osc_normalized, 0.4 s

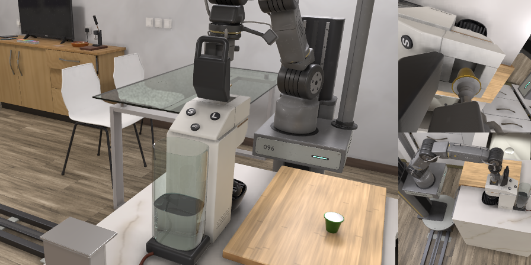R 601 -67 296, 0 0 -100, -87 -48 0, 0. Camera 1377 226 489, -86 -38 -34, -42 91 4

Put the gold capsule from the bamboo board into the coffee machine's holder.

[0.001, 0.001, -0.185, 0.000, 0.000, 0.000, 1.00]
